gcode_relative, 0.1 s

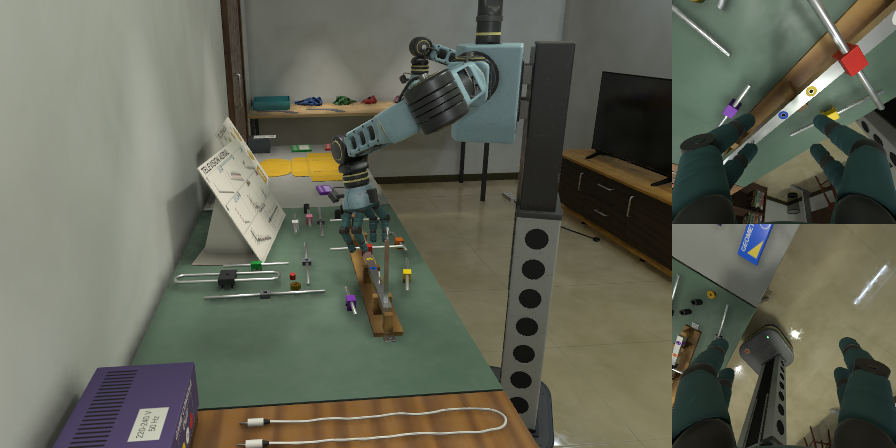R 292 -408 311, 0 0 -100, -57 -82 0, 112, tips 19 -66 131, 19 66 131, -19 66 131, -19 -66 131. L 266 350 121, -23 8 -97, -40 -92 2, 60, tips 18 38 131, 19 -38 131, -19 -38 131, -19 38 131. Base. Camera -39 1504 579, 30 -90 -33, -95 -31 -1

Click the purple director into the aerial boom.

T2 G91 G1 X2.2 Y22.4 Z-3.5 A0.1 B0.0 C-7.0 S60.4
